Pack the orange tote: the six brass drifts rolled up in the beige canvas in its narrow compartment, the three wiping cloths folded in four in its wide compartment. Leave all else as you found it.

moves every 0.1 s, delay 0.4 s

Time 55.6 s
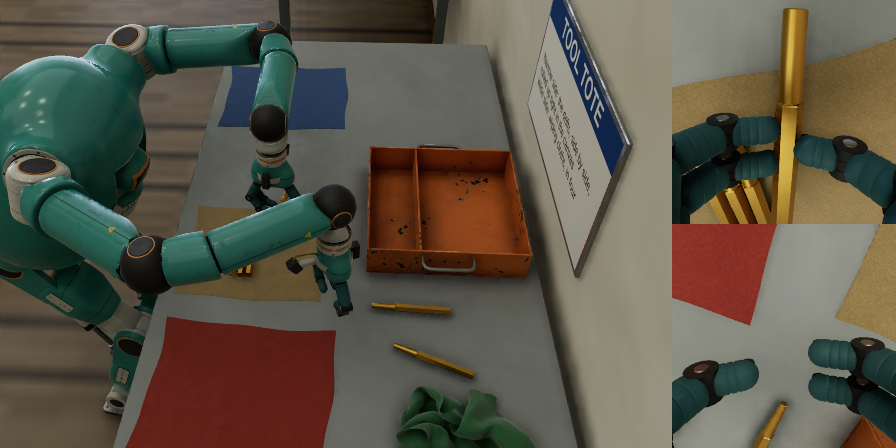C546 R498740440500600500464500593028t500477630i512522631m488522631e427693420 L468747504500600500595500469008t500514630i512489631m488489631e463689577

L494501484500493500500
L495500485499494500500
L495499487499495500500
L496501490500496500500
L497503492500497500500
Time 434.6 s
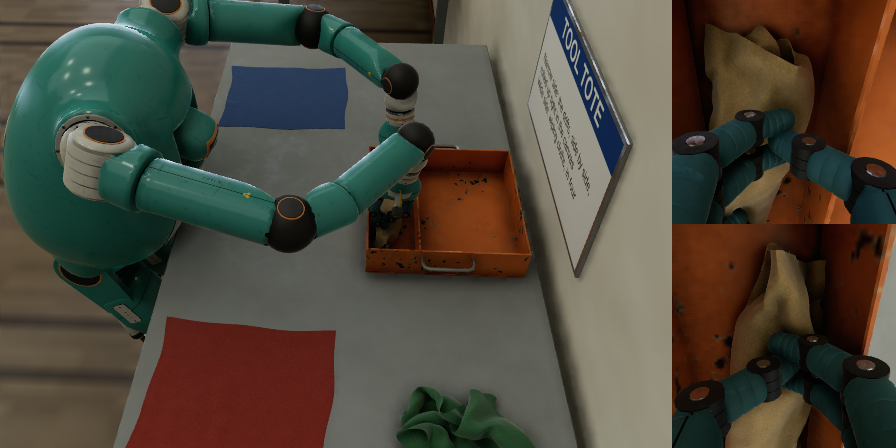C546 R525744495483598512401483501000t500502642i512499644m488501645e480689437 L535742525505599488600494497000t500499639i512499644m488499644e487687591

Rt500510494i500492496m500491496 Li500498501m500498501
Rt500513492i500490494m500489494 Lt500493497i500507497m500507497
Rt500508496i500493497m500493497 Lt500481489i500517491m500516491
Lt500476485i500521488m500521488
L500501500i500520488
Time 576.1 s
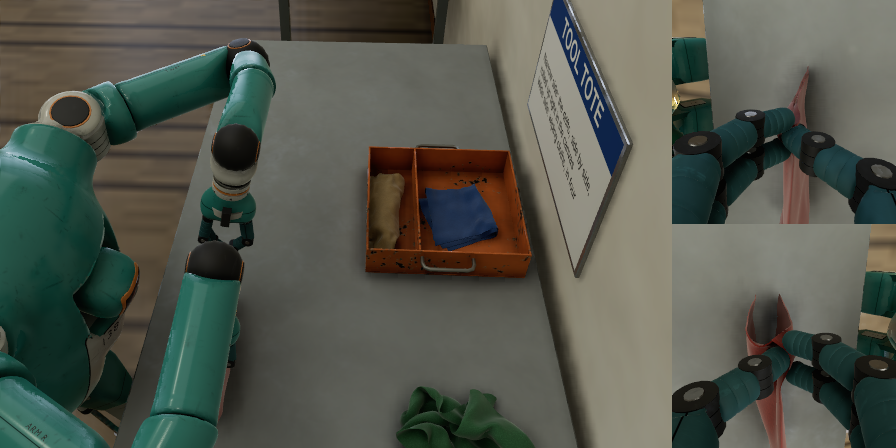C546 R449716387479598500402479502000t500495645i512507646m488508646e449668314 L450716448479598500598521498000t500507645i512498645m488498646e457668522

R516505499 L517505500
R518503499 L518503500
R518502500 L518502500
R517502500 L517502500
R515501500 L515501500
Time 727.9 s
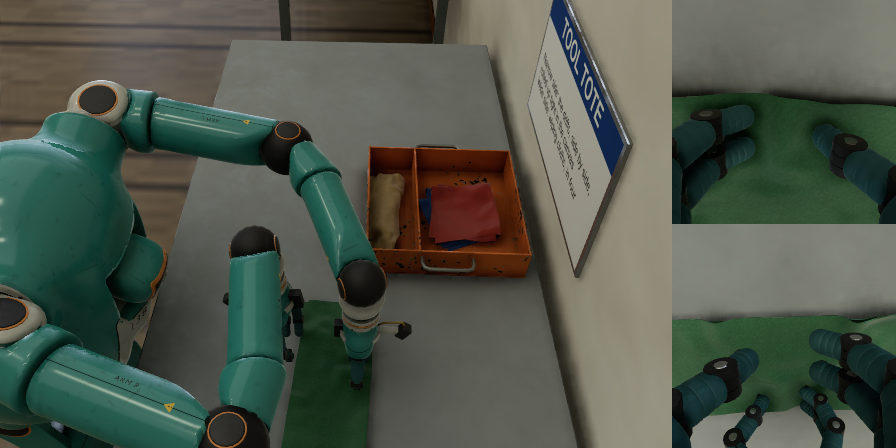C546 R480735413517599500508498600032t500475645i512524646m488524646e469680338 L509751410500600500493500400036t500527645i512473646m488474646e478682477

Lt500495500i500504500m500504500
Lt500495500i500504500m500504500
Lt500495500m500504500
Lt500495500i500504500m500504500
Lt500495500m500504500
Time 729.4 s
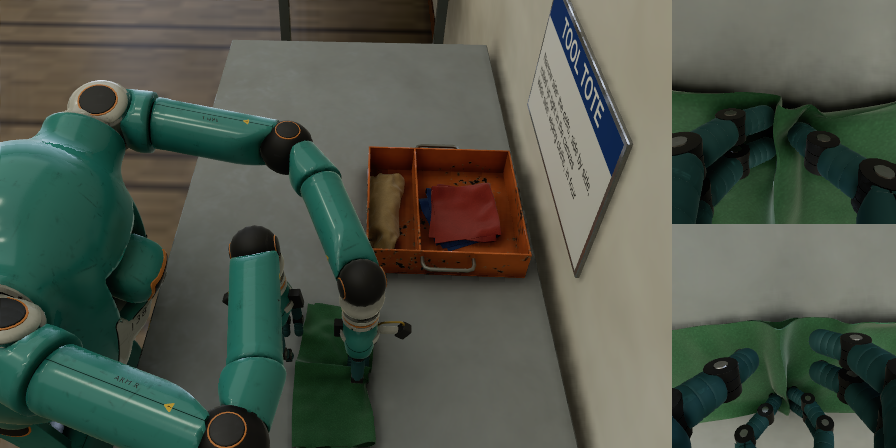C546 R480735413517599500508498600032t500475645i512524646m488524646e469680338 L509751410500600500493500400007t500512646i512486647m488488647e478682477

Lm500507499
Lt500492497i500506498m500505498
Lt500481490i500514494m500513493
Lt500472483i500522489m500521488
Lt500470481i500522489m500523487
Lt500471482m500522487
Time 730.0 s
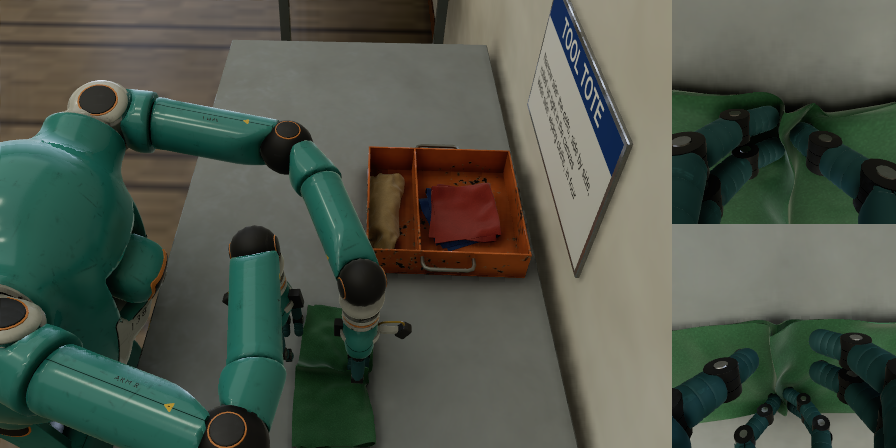C546 R480735413517599500508498600032t500475645i512524646m488524646e469680338 L509751410500600500493500400004t500513646i512489647m488494647e478682477

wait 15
R502502499500500501500t500502500i500499500m500499500 L501501500500500503500
R504505498500499502500t500508498i500494499m500494499 L501501500500500507500
R507508496499498504500t500503500i500498500m500498500 L501501500500500509500
R509510496499498505500t500499501i500500501m500500501 L501500500500501509500
R509512496500498505500t500496501i500502501m500502501 L501500500500501509500
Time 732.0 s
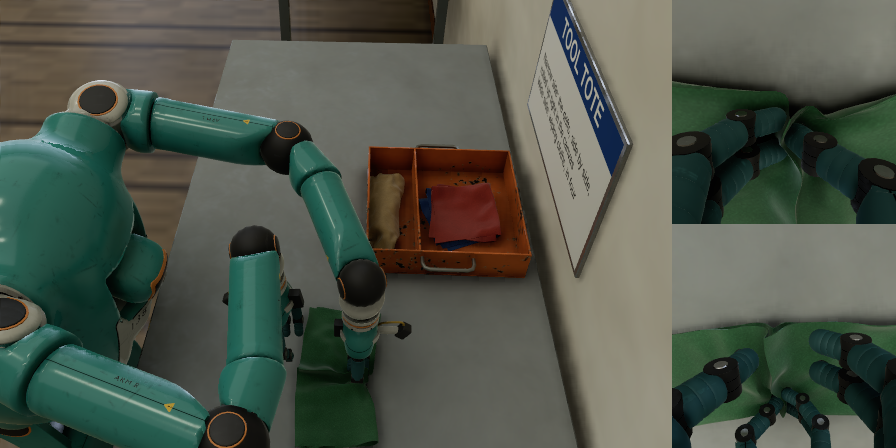C546 R480735413517599500508498600032t500475645i512524646m488524646e469680338 L509751410500600500493500400000t500508645i512493645m488495646e478682477

R509513496500498505500 L501499500500500510500
R509514496500498506500 L500499500500500509500
R508515498500499506500 L500499499500500507500
R506515499500500504500 L500500500500500504500
R504514499500500503500 L500500500
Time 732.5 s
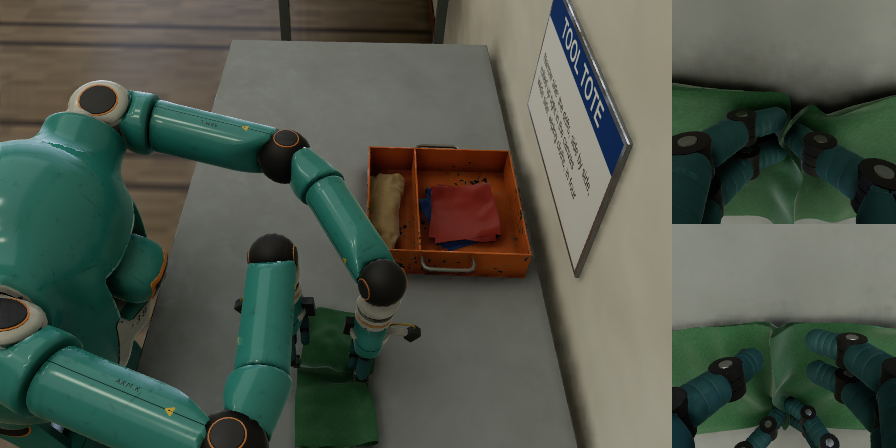C546 R483739412511599500506500600027t500478645i512522647m488522647e468682338 L510751410487599500493499400000t500508645i512494645m488495646e477683472

R503512499500500502500
R502510500500500502500
R501508500
R500507500
hold
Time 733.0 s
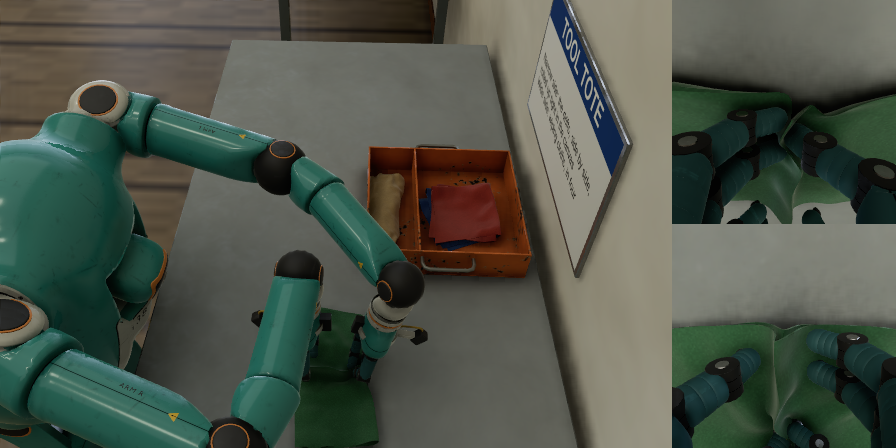C546 R487747410501600500504500600030t500476645i512523647m488523647e468686338 L510750410475597500493498400000t500508645i512494645m488495646e476684466

Ri500501500
hold
Rm500501500
Rt500504500i500497500m500496500
Ri500496500m500495500
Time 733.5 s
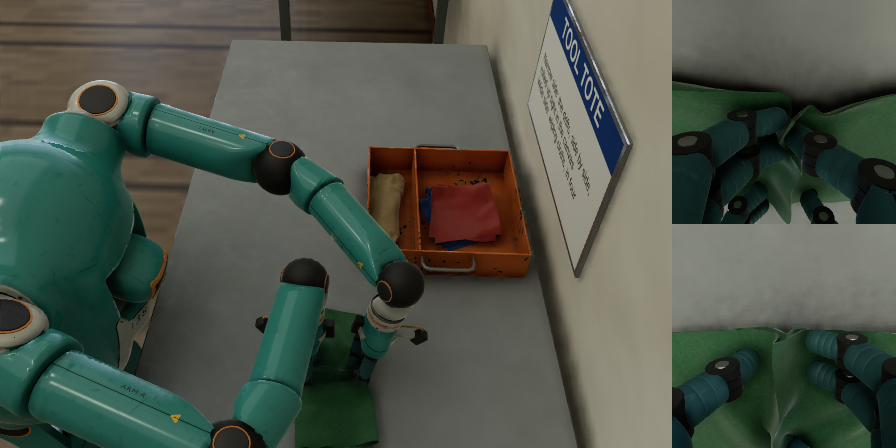C546 R487751410500600500504500600029t500476645i512522646m488522647e467688339 L510750410475597500493498400000t500508645i512494645m488495646e476684466

Rt500505500
Rt500505500i500496500m500495500
Rt500505500i500496500m500495500
Rt500505500
Rt500505500i500496501m500495500
Rt500505500m500495500
Rt500505500i500496500
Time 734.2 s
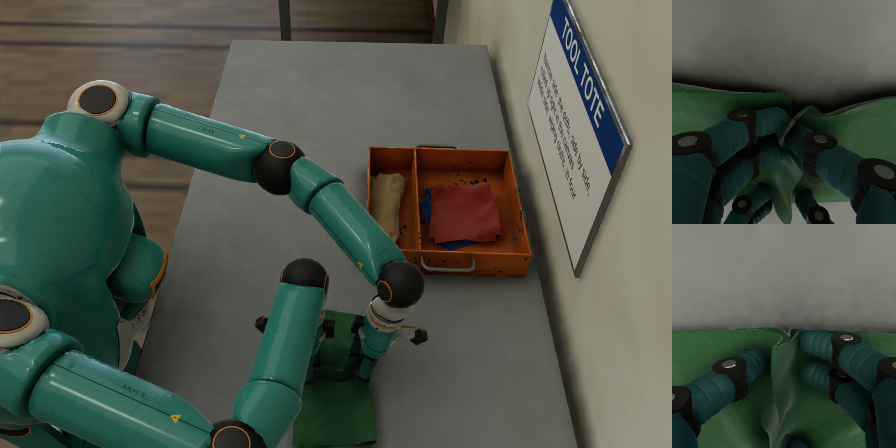C546 R487751410500600500503500600021t500480645i512518646m488518646e467688338 L510750410475597500493498400000t500508645i512494645m488495646e476684466

Rt500505500i500495500m500495500
Rt500505500m500495500
Rt500505500i500496500m500495500
Rt500506500i500495500m500494500
Rt500502499i500495500m500494500
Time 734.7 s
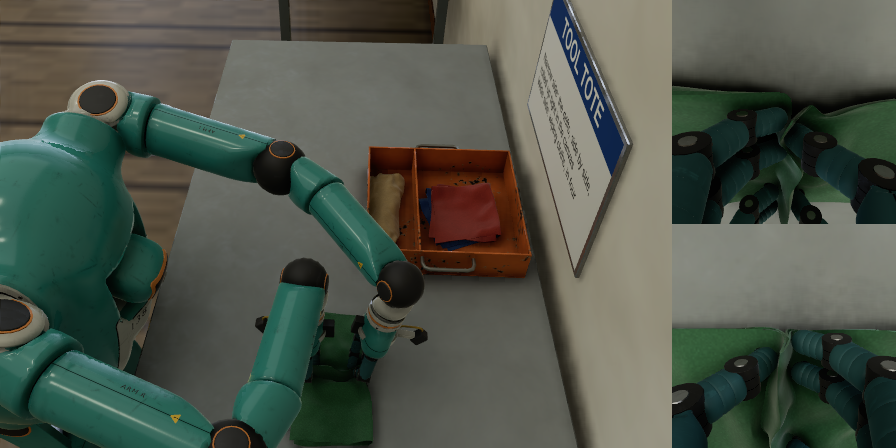C546 R487751410500600500503500600008t500487645i512513646m488512647e467688339 L510750410475597500493498400000t500508645i512494645m488495646e476684466

Ri500494500m500493500
Ri500493499m500497498
Ri500493499m500498499
Rt500508496i500494497m500493497
Rt500520490i500486493m500484493
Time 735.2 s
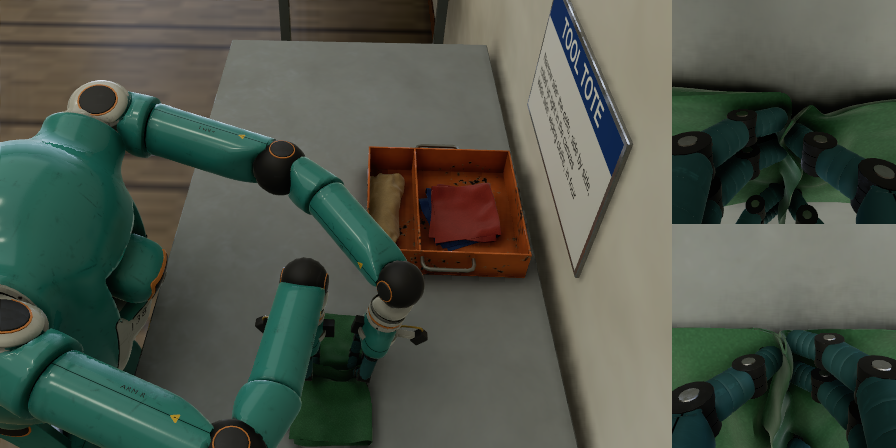C546 R487750410500600500503500600001t500490647i512509647m488507648e467688339 L510750410475597500493498400000t500508645i512494645m488495646e476684466

Rt500530482i500479488m500476487
Rt500533479i500476486m500473485
Rm500474485
Rt500531480
hold
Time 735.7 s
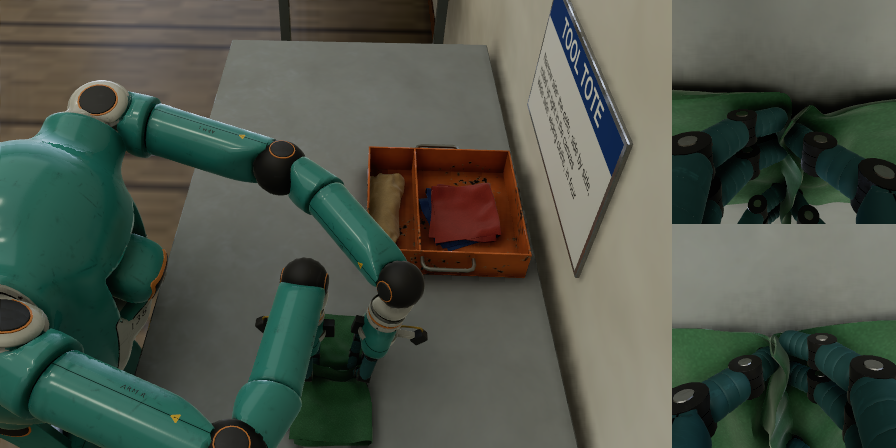C546 R487751410500600500503500600000t500489646i512505647m488505647e467688339 L510750410475597500493498400000t500508645i512494645m488495646e476684466

hold
R500502500500500500500
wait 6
R500499499 L500498500
R500496499 L500495500
R500492500 L500492500
R500489500 L500489500
R500486500 L500486500
R500484500500500499500 L500484500
R500481500 L500482500500499499500
R500479500500499498500 L500480500501498498500
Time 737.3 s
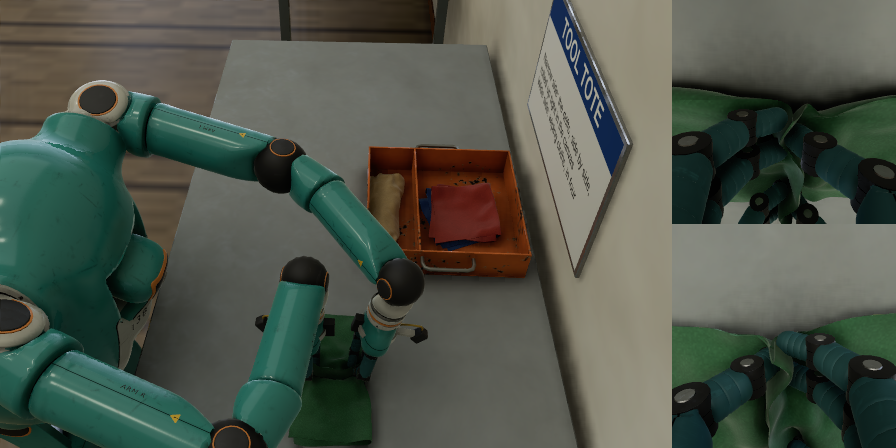C546 R487750410500600500503500600000t500491645i512504646m488504647e468687338 L510749410475597500493498400000t500508645i512494645m488495646e476683467

R499478500500499498500e501484499 L500478501501498498500
R499478500500499497500 L500478500500499498500
R500477500500499497500 L500478500500499498500
R500478500500499498500 L500478500500498498500
R500478500500499498500 L500478500500498497500
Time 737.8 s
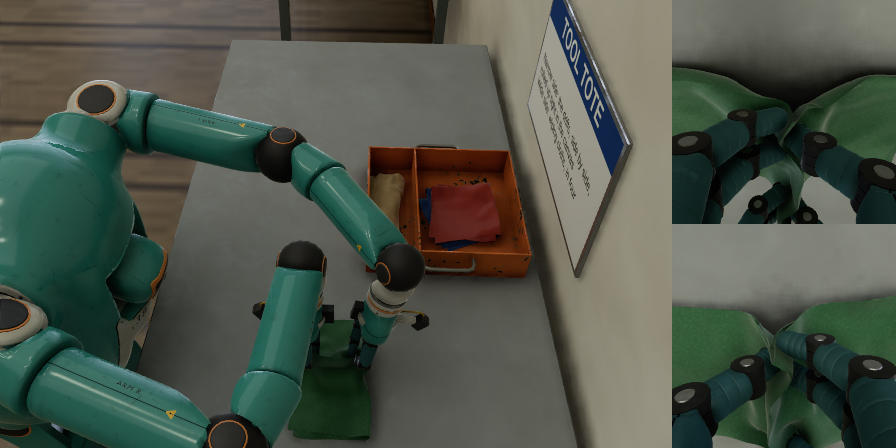C546 R488741410501600500503500600000t500491645i512504646m488504647e468682338 L510740410477597500494498400000t500508645i512494645m488495646e477678469

R500478500499499498500 L500480501
R500480500499500498500 L500481501501499498500
R500481500500500498500 L500482500501498498500
R499484500500499498500 L499484499
R500485500500499498500 L499485500500499499500
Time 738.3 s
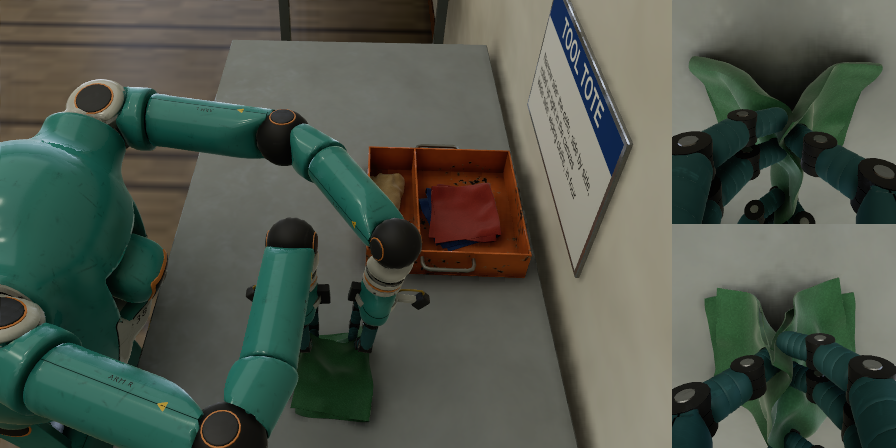C546 R487729410506600500501500600000t500491645i512504646m488504647e468675337 L510728410481598500497499400000t500508645i512494645m488495646e478671472

R500486500 L500487500500499499500
R500488500500500499500 L501488500500499498500
R500490500500500499500 L500490500
R500491500500500499500 L500492500
R500493500500500499500 L500494500
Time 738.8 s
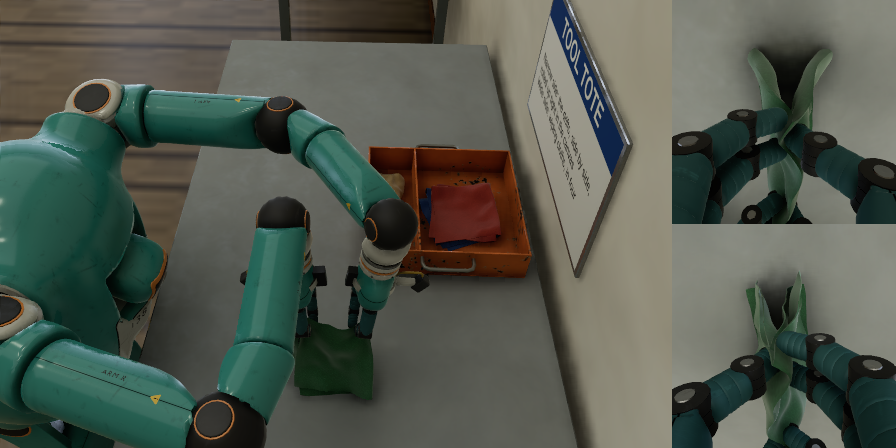C546 R487718410511599500500500600000t500491645i512504646m488504647e468669337 L509718410485599500499500400000t500508645i512494645m488495646e477666472

R500495500 L500495500500499499500
L500497500
L500499500500500500500
R500500500
hold
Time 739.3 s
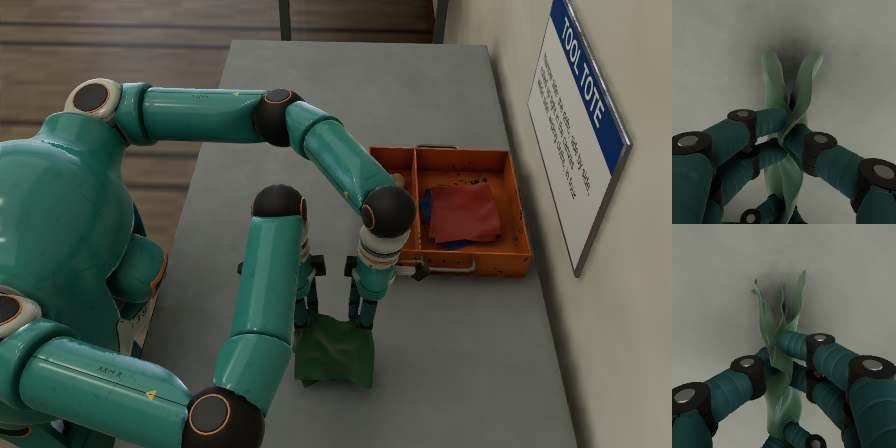C546 R487712410512599500499500600000t500491645i512504646m488504647e468666337 L510713410486599500500500400000t500508645i512494645m488495646e477663473

hold
hold
hold
hold
hold
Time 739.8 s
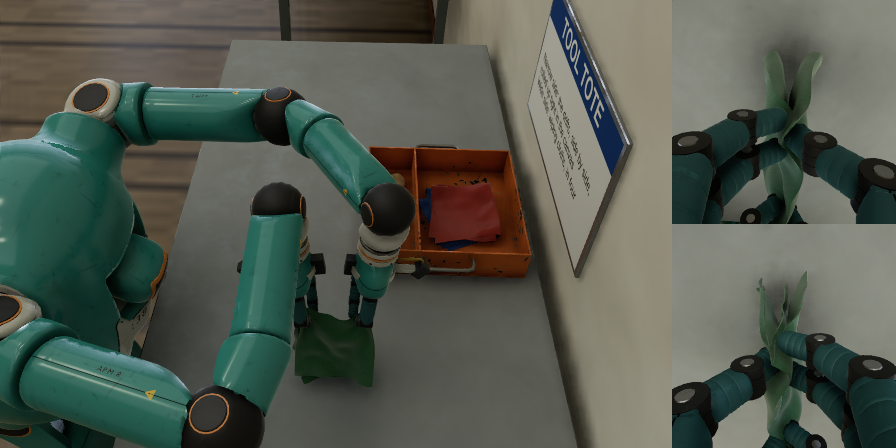C546 R487712410513599500499500600000t500491645i512504646m488504647e468666337 L510712410487599500501500400000t500508645i512494645m488495646e477662473

hold
hold
hold
hold
hold
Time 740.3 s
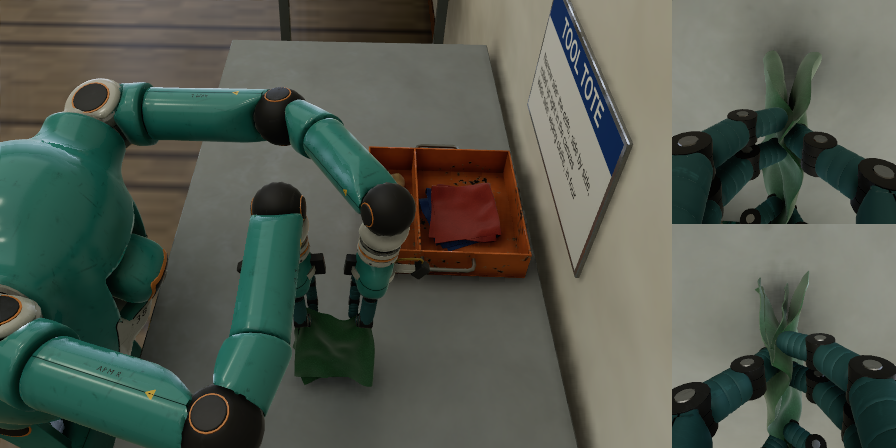C546 R487712410513599500499500600000t500491645i512504646m488504647e468666337 L510712410487599500501500400000t500508645i512494645m488495646e477662473

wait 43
R499499500500496500500 L499499502500497500500
R498499500500492500500 L498499505500493500500
R497499500500491500500 L497499508500490500500
R497499499500490500500 L496499509500489500500
R497498499500488500500 L496498509500488500500
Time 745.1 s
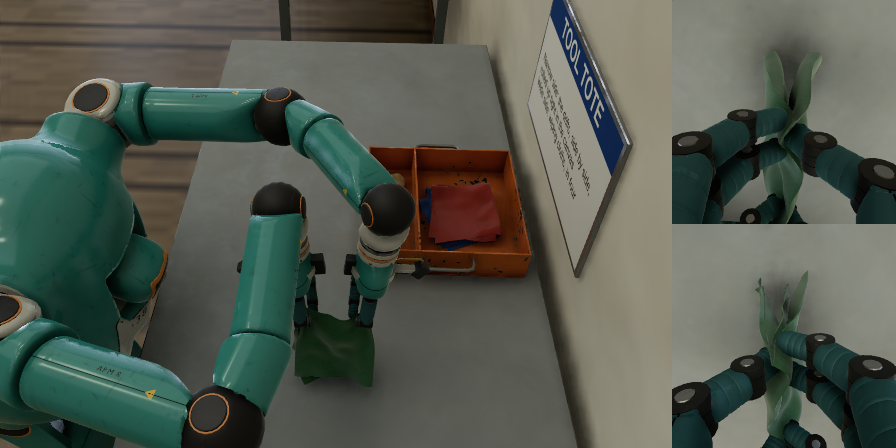C546 R487712410513599500499500600000t500491645i512504646m488504647e468666337 L509712410487599500501500400000t500508645i512494645m488495646e477662473

R497498499500487500500 L495498509500487500500
R497499500500485500500 L494499510500486500500
R497499500500484500500 L493499511500485500500
R497498500500484500500 L493498512500484501500
R497498499500484500500 L492497512500483501500
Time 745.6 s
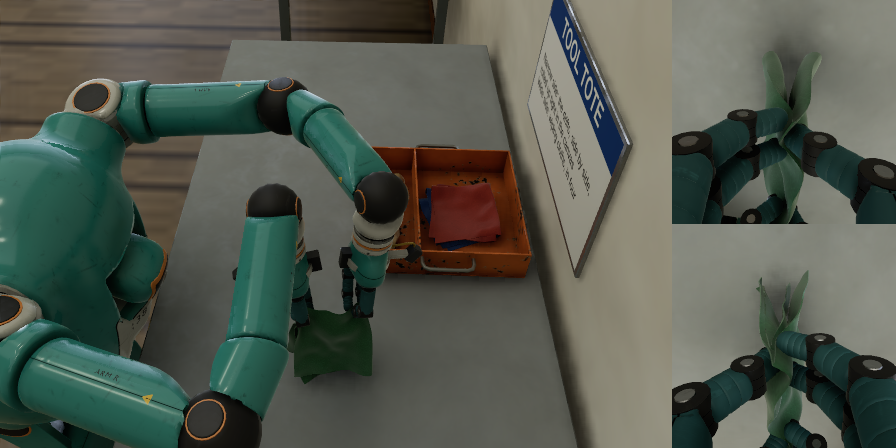C546 R486711410513599502479500598000t500491645i512504646m488504647e467666336 L508711414488599497521500402000t500508645i512494645m488495646e478662480

R498498499500483500500e498498496 L492498512500482500500
R499498500500482500500 L491498512500482500500
R499498500500482501500 L490498512500482500500
R499498501500482501500 L490498512500482501500
R499498501500481500500 L490498512500482501500
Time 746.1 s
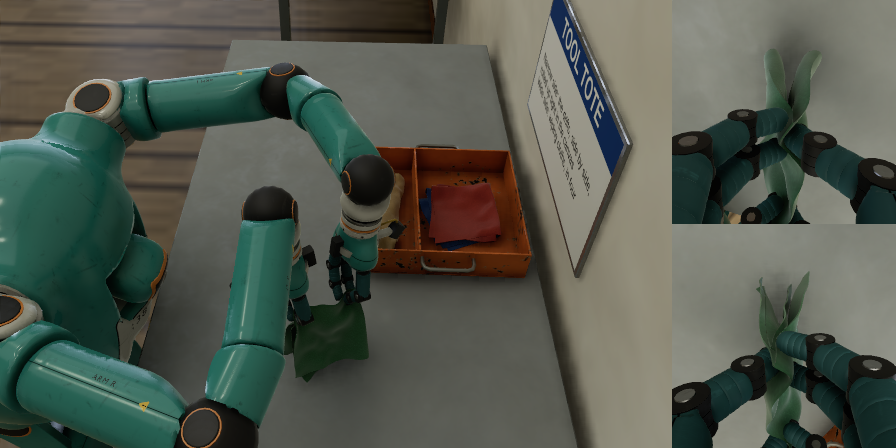C546 R484710410512599506451500587000t500491645i512504646m488504647e467667334 L504710420489599494548500413000t500508645i512494645m488495646e478661490

R499498501500481500500 L489498511500481500500
R500498501500482500500 L489498511500481500500
R500498502500482500500 L489498510500482501500
R501498503500482500500 L489498510500483501500
R501498503500483500500 L489498509500483500500e495492513
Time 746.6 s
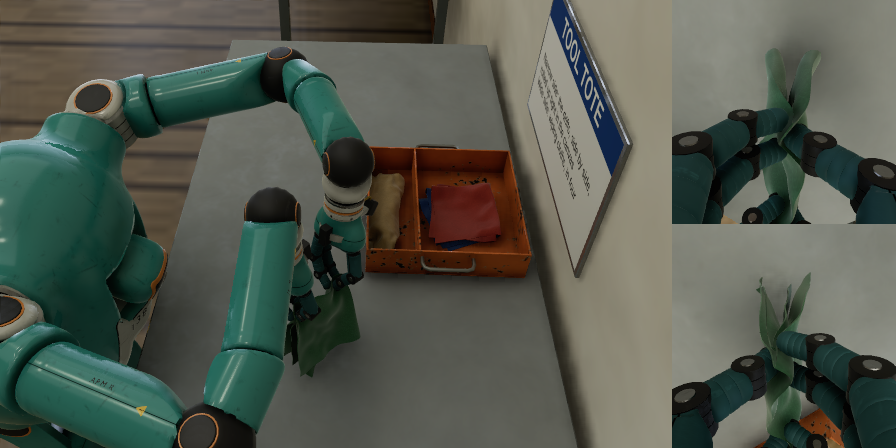C546 R484709410509599509427500568000t500491645i512504646m488504647e466667333 L499710426491599490572500431000t500508645i512495645m488496646e477660501

R501498503500484500500 L489498508500483500500
R501498502500485500500 L489497508500484500500
R501499503500486501500 L490498507500486501500
R501499503500486501500 L491498506500486501500
R501499503500487500500 L492499506501487500500
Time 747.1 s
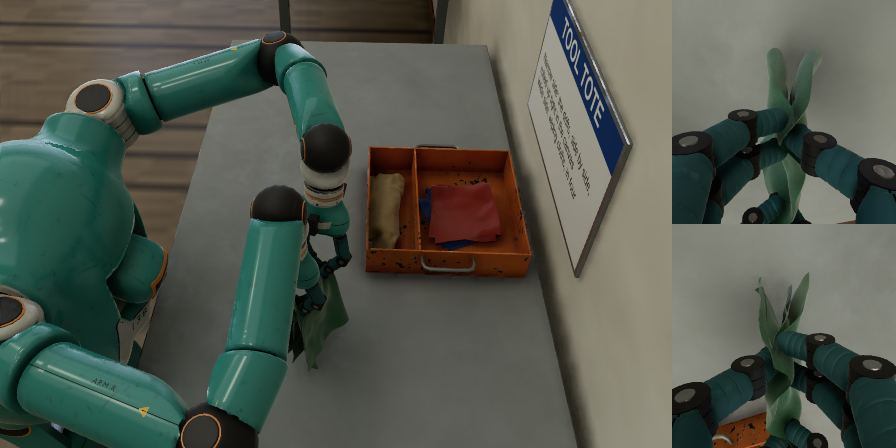C546 R484708411506599512409500541000t500491645i512504646m488504647e466668334 L493709431495599488591500459000t500508645i512495645m488496646e474658509

R501498503500489499500 L492499505501489500500
R501498503500490500500 L493499504500490500500
R501499502500492500500 L494499503500492500500
R501500501500495500500 L497499502500495500500
R500500500
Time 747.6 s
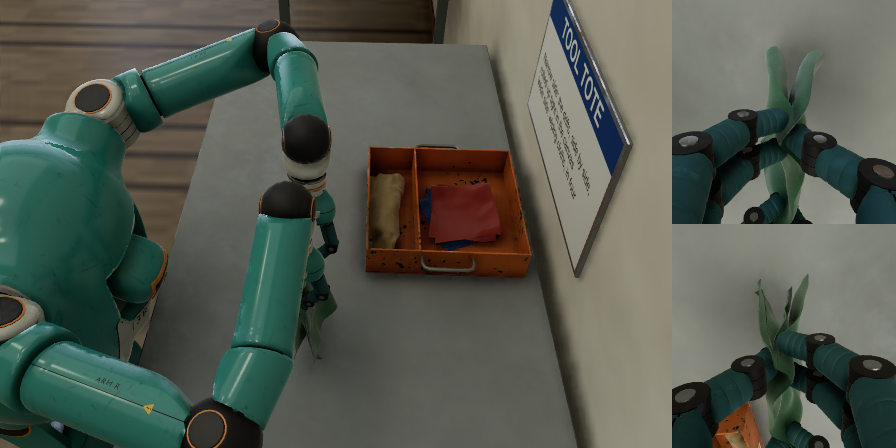C546 R484707413502599513401500513000t500492645i512504646m488504647e467669335 L488707435499599487599500487000t500508645i512495644m488496646e472655515

hold
hold
hold
hold
B500503500
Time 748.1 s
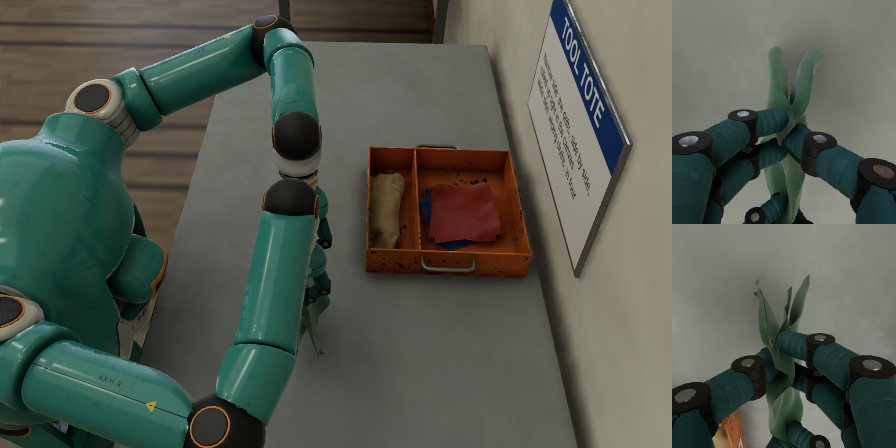C546 R485707414500599513400500503000t500492645i512504646m488504647e468669337 L485707436500599487600500497000t500508645i512495644m488496646e471654517

B501506500
B501510500
B502513500
B502517499
B503520499
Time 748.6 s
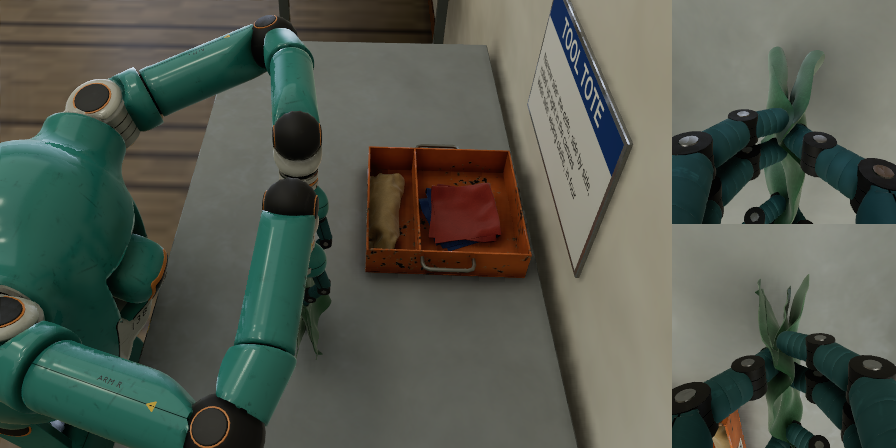C546 R485707414500599513400500503000t500492645i512504646m488504647e468669337 L485707436500599487600500496000t500508645i512495644m488496646e471654517

B503524500
B503527500
B503529499
B504531499
B505533499
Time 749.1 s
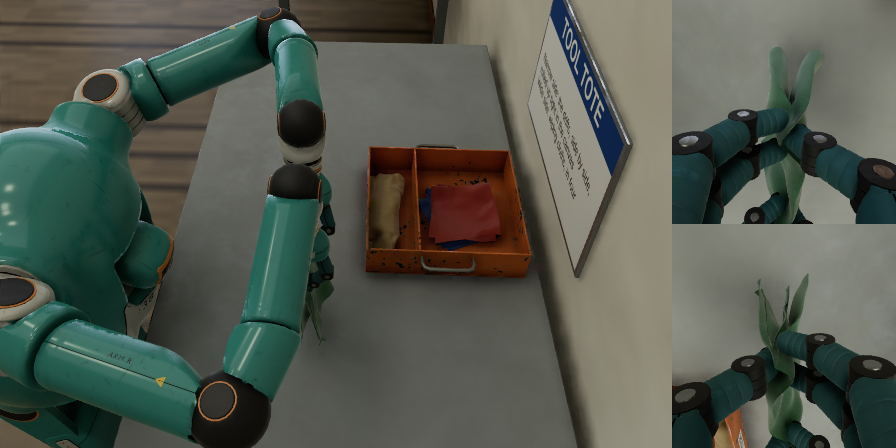C546 R486707422500599513400500503000t500492645i512504646m488504647e469669345 L487707444500599487600500496000t500508645i512495644m488496646e473654524

B505535499
B504537499
B504538500
B505539500
B505539499
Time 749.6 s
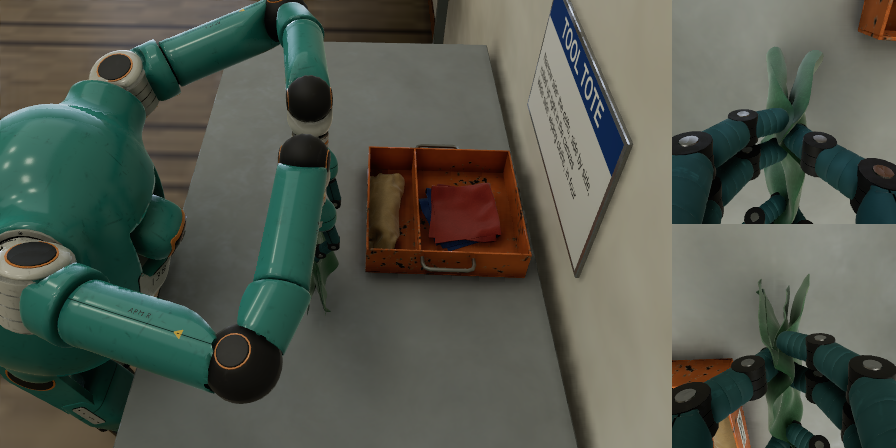C546 R489707439500599513400500504000t500492645i512504646m488504647e472669360 L490707461500599487600500496000t500508645i512495644m488496646e475654540

B505539499
B505539499
B505538499
B505537499
B505536499
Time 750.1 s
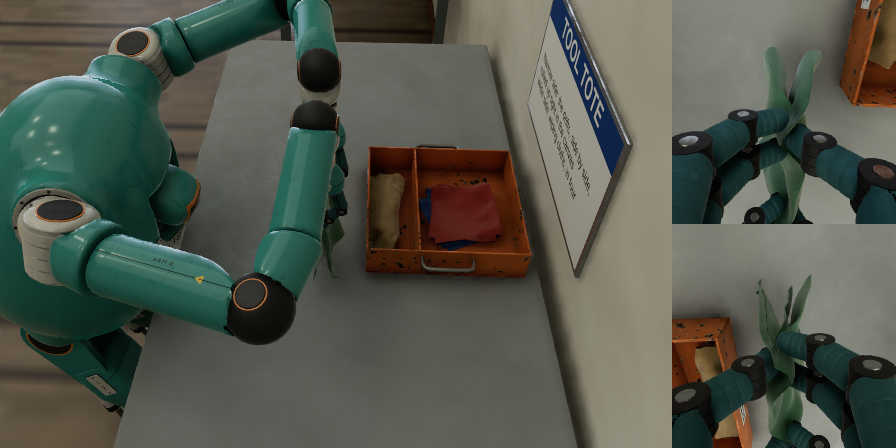C546 R492707460500599513400500504000t500492645i512504646m488504647e475669380 L493707482500599487600500496000t500508645i512495644m488496646e479654560

B504535500
B504533500
B504530499
B503527499
B503524499
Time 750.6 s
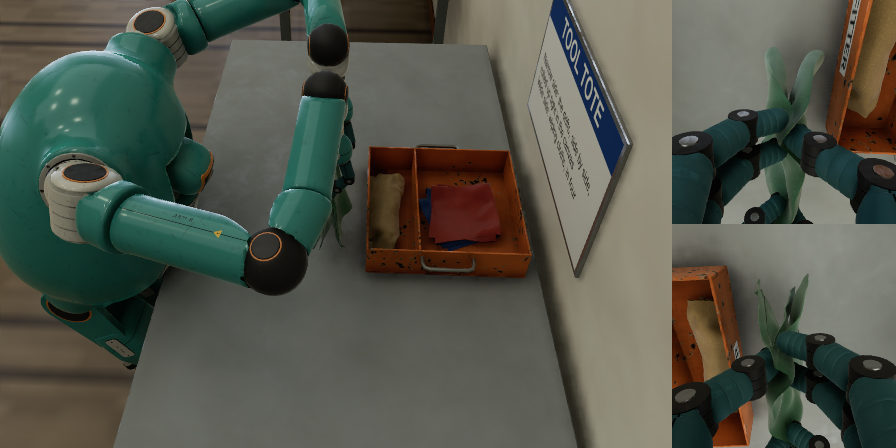C546 R496707479500599513400500504000t500492645i512504646m488504647e478669400 L497707501500599487600500495000t500508645i512495644m488496646e483654580

B503521500
B502518500
B502515500
B501512500
B501508500
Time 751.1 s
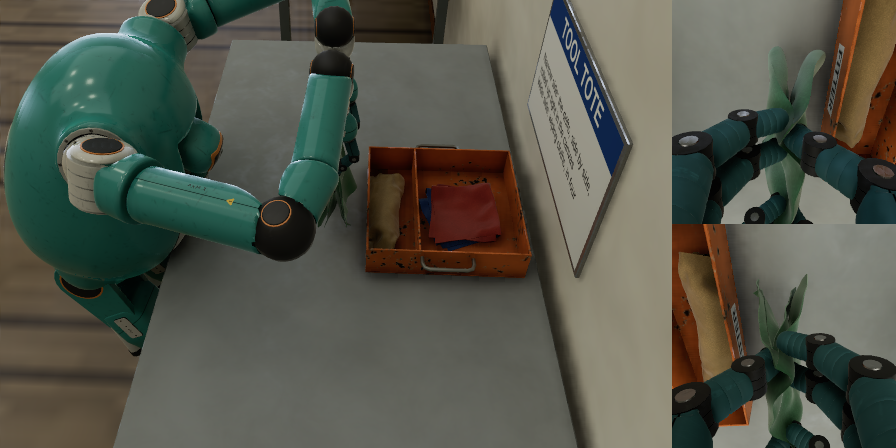C546 R498707494501599513400500504000t500492645i512504646m488504647e480669416 L499707516500599487600500495000t500508645i512495644m488496646e486654595

hold
hold
hold
hold
hold
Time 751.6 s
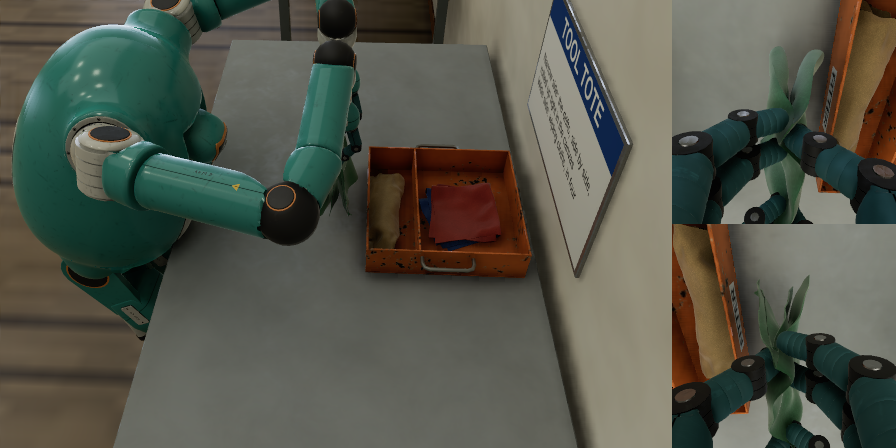C546 R499707501501599513400500504000t500492645i512504646m488504647e481669423 L500707523500599487600500495000t500508645i512495644m488496646e487654603

hold
hold
hold
R500500500
hold
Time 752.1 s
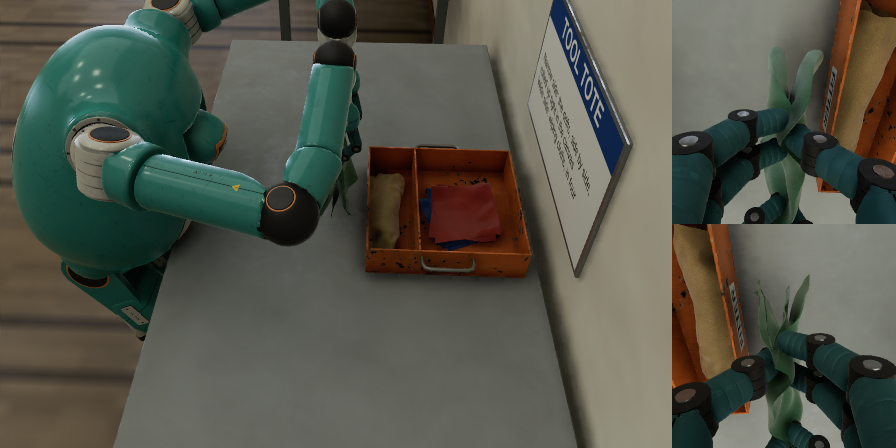C546 R499707500501599513400500504000t500492645i512504646m488504647e482669423 L500707522500599487600500495000t500508645i512495644m488496646e487654603

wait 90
R503500499 L503500500
R506500499 L506500499
R509501499 L510501499
R512501498 L513501499
R516501497 L516501498
R519501497 L519501497
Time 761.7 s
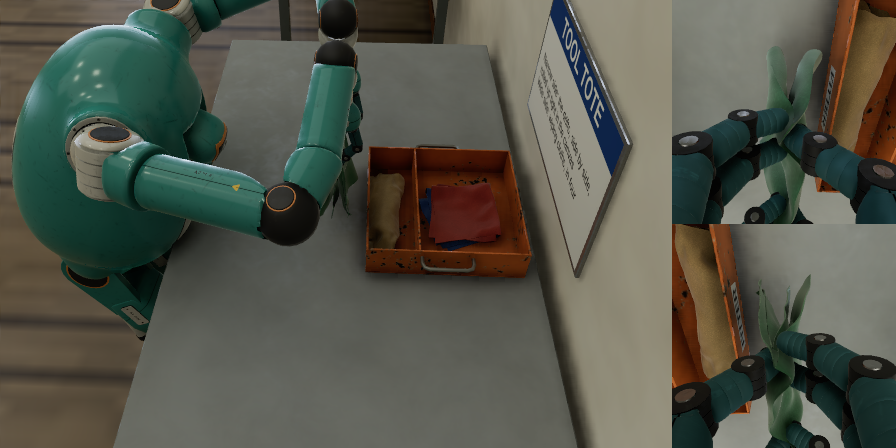C546 R500707500501599513400500504000t500492645i512504646m488504647e482669423 L501707522500599487600500495000t500508645i512495644m488496646e487654603

R523501497 L522502497
R525501497 L525502497500500500500
R526501497 L526502497
R527502497500501499500 L527502497
R527502497 L527502498500500499500
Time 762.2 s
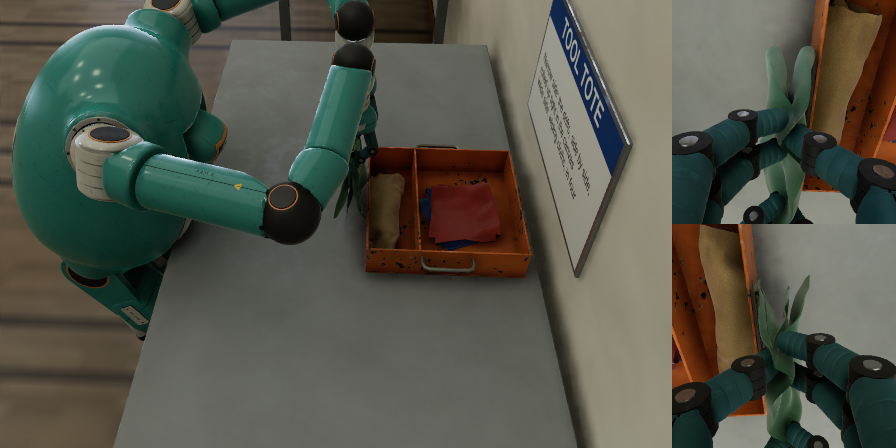C546 R508707499500599513400500504000t500492645i512504646m488504647e482670424 L509707521500599487600500495000t500508645i512495644m488496646e488655600

R527502498500501498500 L527502498500500498500
R527502499500500497500 L527502498500499497500
R527502498500500497500 L527502499500499497500
R526503498500500497500 L527503499500500496500
R526505499500501496500 L527505499499500496500
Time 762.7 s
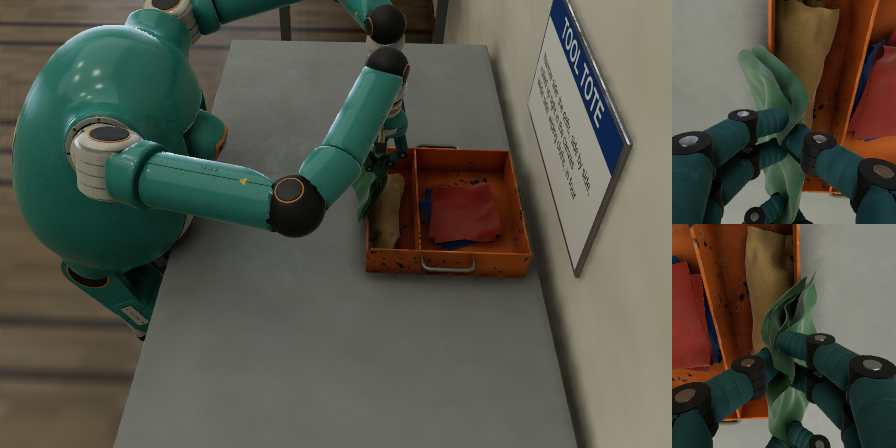C546 R523708497501599513400500505000t500492645i512504646m488504647e484670428 L523709520500599487600500495000t500508645i512495644m488496646e490658594

R525508499500501495500 L525508498499499495500
R524511499500501494500 L524511499500499494500
R523513499500501494500e501502504 L523512498500499494500
R522514499499501493500 L523513499499499493500
R522513499499500493500 L522513499499499493500
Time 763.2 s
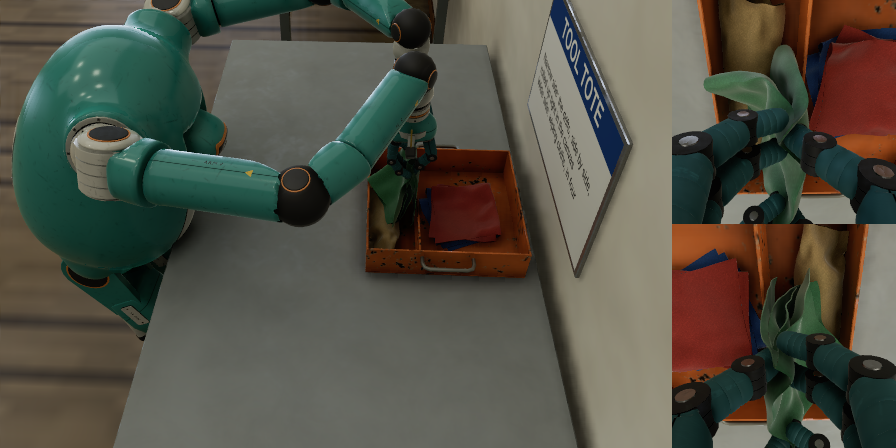C546 R537710497507599513400506506000t500492645i512504646m488504647e486671434 L538711519505599487600494495000t500508645i512495644m488496646e492659588

R521513499500500493500 L521513499500499493500
R520512498500501493500 L520513499500499494500
R518512499500501494500 L519512499499499494500
R516510500500501495500 L517510499499499494500
R515509499500501495500 L515509499500499495500
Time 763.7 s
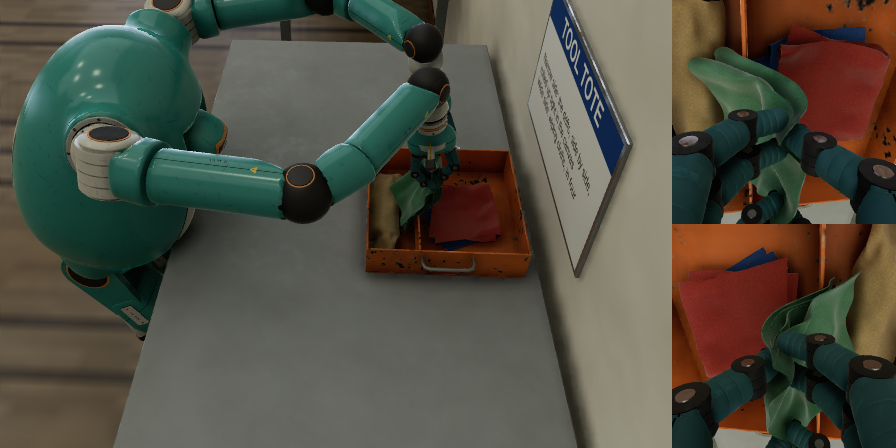C546 R550717496518598512402517507000t500492645i512504646m488504647e487672437 L551717518517598486598483497000t500508645i512495644m488496646e493663584

R513508499500500495500 L513508499500499496500
R511508499500500496500 L511508499500499496500
R510507500500501497500 L510507500500499496500
R508506500500501497500 L508505500
R506504500 L506504500499500498500
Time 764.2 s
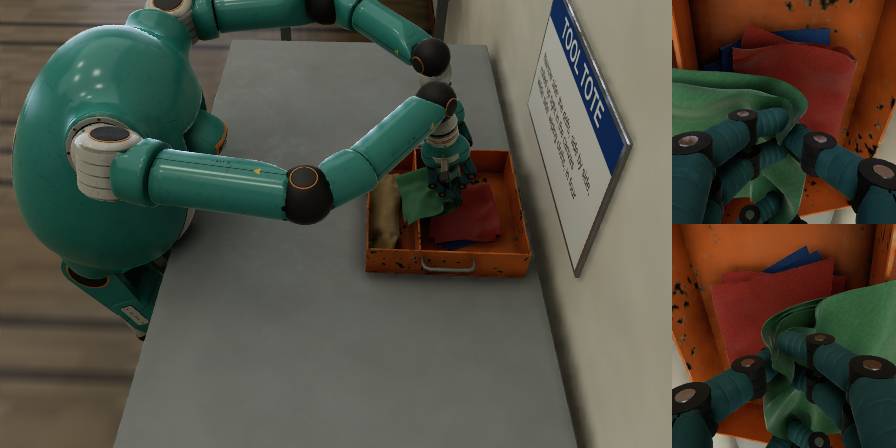C546 R559722495528595511404527508000t500492645i512504646m488504647e487676440 L560723518526596486596473498000t500508645i512495644m488496646e494667581

R505503499500500498500 L505503499499500498500
hold
hold
hold
hold
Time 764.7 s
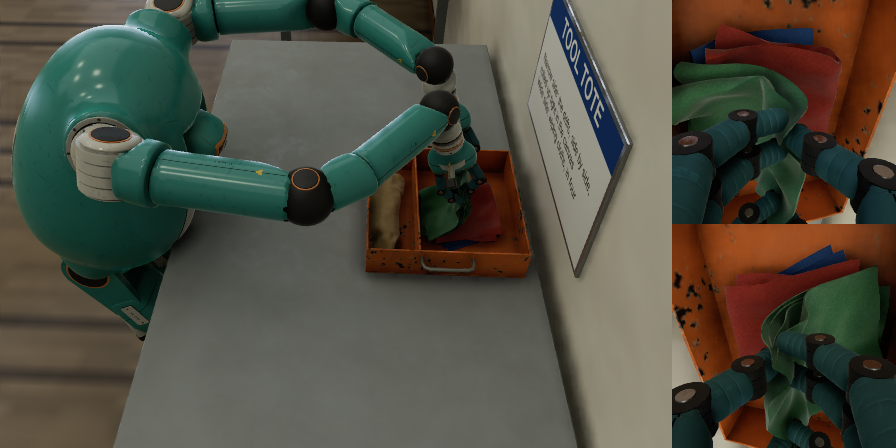C546 R563726495532594511405531509000t500492645i512504646m488504647e487678441 L565726517531594486595469499000t500508645i512495644m488496646e494669579

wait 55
R502502500500500499500 L502502500500500499500
R503504500499500498500 L504504500500500498500
R505506500499500498500 L505506500500499497500
R506507500500500497500 L506507500500499496500
R508509500500501496500 L507509500500500496500
R509510499500501495500 L508511499500500496500
